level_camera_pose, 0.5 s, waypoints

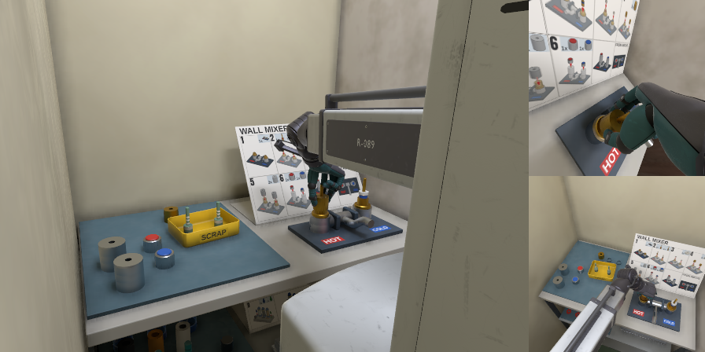R 157 333 930, -1 100 1, 67 0 74, 32, tips 17 24 122, 24 70 123, 6 72 123, -8 28 66, -17 31 57. Base. Camera 433, 1 28 96, 100 -2 0
R539583482499600501567500574032t500500500i500500500m500500500r500500500l500500500 B500500500

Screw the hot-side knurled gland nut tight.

R540583482500600500599500486017t500513497i499489498m500490496r500500496
